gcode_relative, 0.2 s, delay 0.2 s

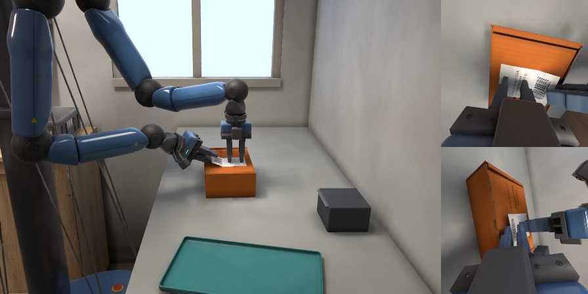R 475 3 103, 78 44 -45, 50 2 87, 13. L 553 10 96, 0 0 -100, -100 -5 0, 28. Base. Camera 493 -1216 568, 1 94 -33, 100 -1 0

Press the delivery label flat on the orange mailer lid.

T1 G91 G1 X-12.9 Y-27.9 Z18.4 A-0.1 B-0.1 C-0.1 S53.2
T2 G91 G1 X-0.8 Y0.2 Z6.9 A0.2 B-0.4 C0.0 S28.0
